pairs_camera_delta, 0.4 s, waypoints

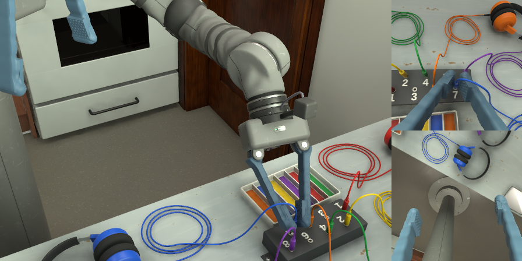R -176 -89 555, -1 80 60, -40 55 -73, 124. L 150 137 694, 21 97 -11, -95 18 -24, 6. Camera 587, 1 -80 -60

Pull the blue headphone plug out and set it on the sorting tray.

R: position x=+0 y=+0 z=+0 | L: position x=+0 y=-19 z=-13 rotation rx=-0.1 ry=+0.1 rz=-0.1 grip=-6
